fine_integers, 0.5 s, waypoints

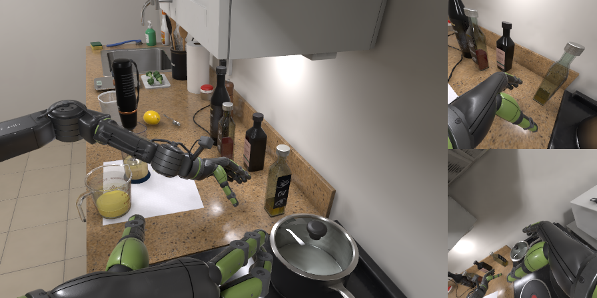R 491 -272 395, 48 81 -33, 86 -51 0, 96, tips 15 -12 123, 21 106 124, 4 106 125, -13 107 122, -28 104 102. L 727 149 74, 59 -45 -68, -61 -79 0, 96, tips 15 10 124, 21 -103 125, 4 -103 126, -13 -104 122, -28 -102 103. Camera 436 -486 624, 30 80 -52, 94 -33 3
49145,-27246,39463,-18940,-10822,-13378,9600,1495,-1202,12307,2111,10563,12425,395,10632,12533,-1254,10666,12163,-2814,10435,10223,72695,14864,7426,25205,-8537,11100,9600,1499,1003,12369,2111,-10344,12499,399,-10335,12554,-1250,-10385,12159,-2812,-10236,10323

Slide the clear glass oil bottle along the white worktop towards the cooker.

49173,-27239,39458,-18943,-10834,-13386,9600,1492,-1200,12307,2112,10562,12425,393,10631,12533,-1256,10666,12164,-2815,10434,10224,79136,13454,6388,23718,-10846,10320,9600,1510,1013,12393,2109,-10308,12540,396,-10321,12529,-1255,-10388,12155,-2814,-10239,10321
